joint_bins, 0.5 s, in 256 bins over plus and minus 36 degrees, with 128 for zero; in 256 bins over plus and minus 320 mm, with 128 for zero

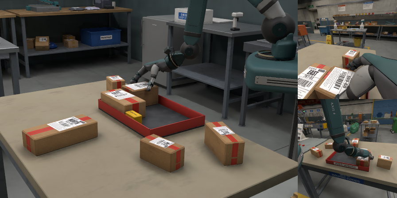R joints -5 36 137 -47 55, 549 81 944, 40 53 -75, 81 -59 1, 96, tips 17 -10 124, 21 101 125, 4 101 126. Torso joints 702. Base. Camera 86 1406 1358, 29 -90 -32, -95 -31 1

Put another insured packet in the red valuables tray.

96 118 105 156 135 255 127 127 128 128 129 128 128 128 128 128 128 128 128
